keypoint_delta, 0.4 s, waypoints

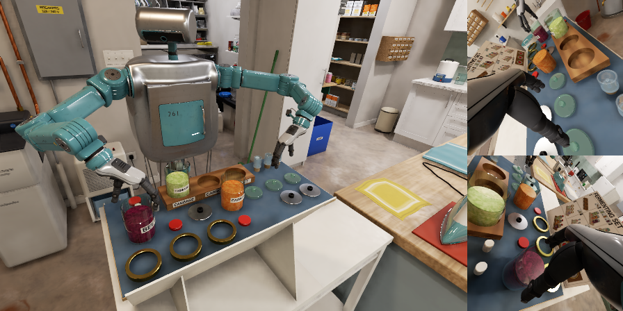R -253 442 515, 0 100 0, 100 0 -9, 96, tips 15 -12 123, 21 106 124, 4 106 125. L 212 455 805, 0 100 0, 69 0 72, 96, tips 16 12 123, 21 -106 124, 4 -106 125. Base. Camera 1480, 2 49 87, 100 -4 0

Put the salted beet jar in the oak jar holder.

R500525500t500500500 Lt500500501i500500501m500500500
